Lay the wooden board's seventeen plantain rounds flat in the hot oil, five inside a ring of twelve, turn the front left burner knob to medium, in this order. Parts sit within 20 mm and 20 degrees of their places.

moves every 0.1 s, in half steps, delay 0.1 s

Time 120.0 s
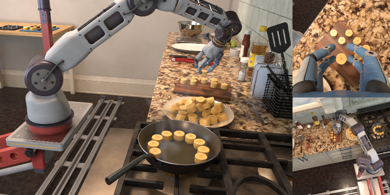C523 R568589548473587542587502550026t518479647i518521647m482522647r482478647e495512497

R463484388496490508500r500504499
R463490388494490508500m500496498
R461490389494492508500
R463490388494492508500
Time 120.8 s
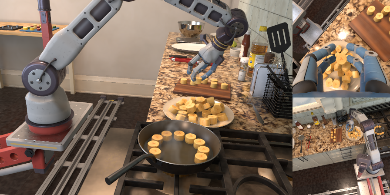C523 R553584503461586533580514559026t518479647i518521647m482522646r482479647e487502479

R463490388494490506500
R463490390494492508500
R465490389494492508500m500495499r500505498
R463490390494490506500
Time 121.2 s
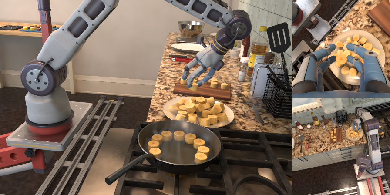C523 R546582483456585528576519563026t518479647i518521647m482522646r482479647e485500472

R463492390494490506500
R463492390494490506500
R463494388494490506500
R463496388494490506500
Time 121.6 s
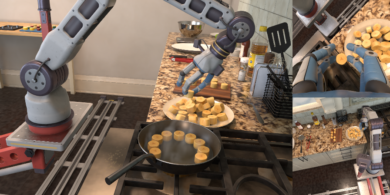C523 R539580460451584522571524566026t518479647i518521647m482522646r482479646e482498464

R463496388494492506500m500494499
R463498388494492506500r500505499
R463500388494490506500
R463502390494490506500m500494499
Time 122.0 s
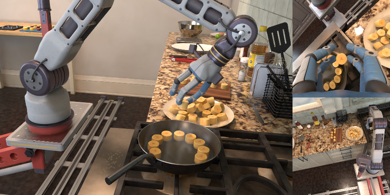C523 R530579434446583515565530570026t518479647i518521647m482522647r482479646e479499454

R461502391492490507500r500505499
R461504391492490507500
R464508392493490504500
R467518401495492504500
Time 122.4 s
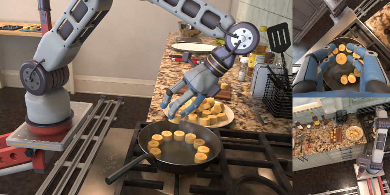C523 R522580412441581508559536572026t518479647i518521647m482521647r482478647e478501445

R472530419495494504500
R483532445r500506499
R490526469m500494498
R496516489
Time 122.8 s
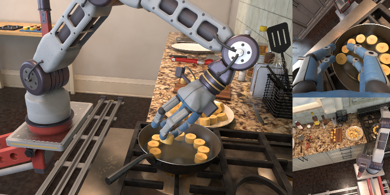C523 R517585397440580504556539573026t518479647i518521647m482521647r482478647e479505439

hold
Rr500506498
hold
hold
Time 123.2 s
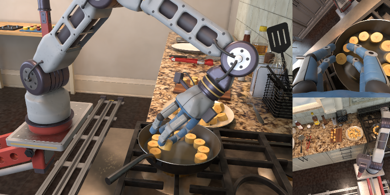C523 R517586396440580504556539573026t518479647i518521647m482521647r482478647e479505439

R500514500
R501530502r500506498
R501546502
R501550502r500507498
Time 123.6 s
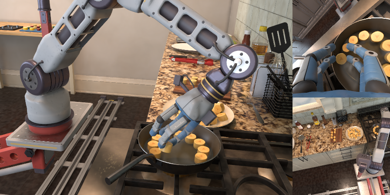C523 R517590396440580504556539573026t518479647i518521647m482521647r482479647e480506439

R500542500
R500526500t500498500i500502500m500496498r500505498
R498512501t500495500i500505500m500500498r500501498
Rt500494500i500506500m500503498r500498498
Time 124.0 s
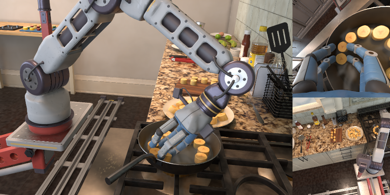C523 R517597396440580504556539573027t518479647i518521647m482521647r482479647e482508438

Rm500503499r500497499
Rm500504500r500497500
Rm500504501r500496501
hold
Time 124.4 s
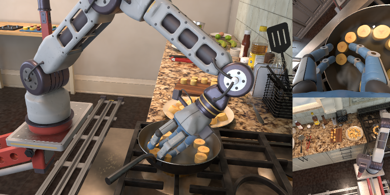C523 R517598396440580504556539573038t518473647i518527647m482525645r482476645e482508438

Rm500502501
Rr500499501
hold
hold
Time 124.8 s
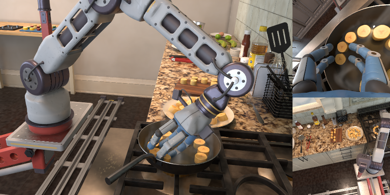C523 R517598396440580504556539573039t518473647i518527647m482528646r482473646e482508438

hold
R502482499
R503462501
R502428506
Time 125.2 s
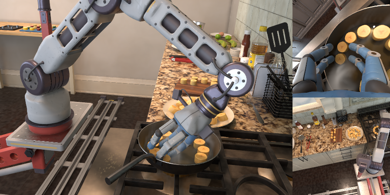C523 R517596396440580504556539573039t518473647i518527647m482528646r482473647e481507438

R505408515500502500500
R511412541502506499500
R520438571503508497500r500499500
R526468597505510496500
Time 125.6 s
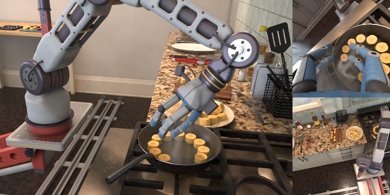C523 R519580402441580506558538572039t518473647i518527647m482528646r482473647e477501444

R530488610507512496500
R532502614507514496500
R530502614507514496500t500499500i500501500
R532504614506514494500
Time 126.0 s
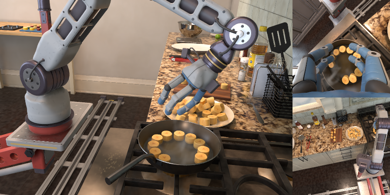C523 R524577421444582512564534569039t518473647i518527647m482528646r482472647e477498450

R532504616506516494500
R532506616506516494500
R532508614506514494500
R532508614506514494500
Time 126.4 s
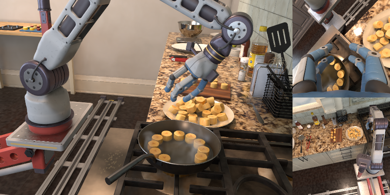C523 R531578448449583522573528563040t518472647i518528647m482528646r482472647e478496461

R530508616506514494500
R532510614506516492500
R532510614506516492500
R532512614506516492500
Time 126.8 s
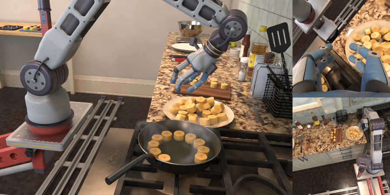C523 R537580471455585529580522556041t518472647i518528647m482528646r482472647e478495468

R530514616504514492500
R530512614504514492500
R532514614506516492500
R532514614506516492500
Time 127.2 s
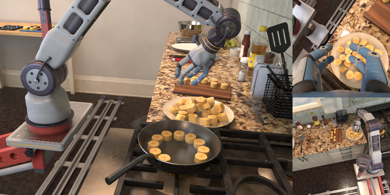C523 R543582492461585535585518550041t518472647i518528647m482528646r482472647e479495475

R532514614504516492500
R532512614503514491500
R532512614505516490500
R532512614505516490500
